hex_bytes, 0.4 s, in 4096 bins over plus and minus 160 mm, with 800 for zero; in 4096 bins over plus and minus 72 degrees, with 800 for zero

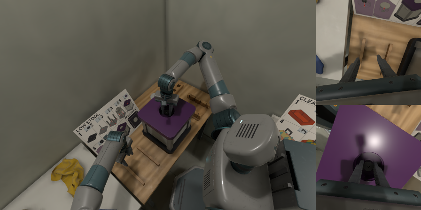R 16 780 550, 0 100 0, -94 0 33, 34. L -217 877 297, 0 100 0, 34 0 94, 60. Base. Camera 1018, -4 79 62, 100 5 0

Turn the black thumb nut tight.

8048058048008008009D9800800800800800800871800800800
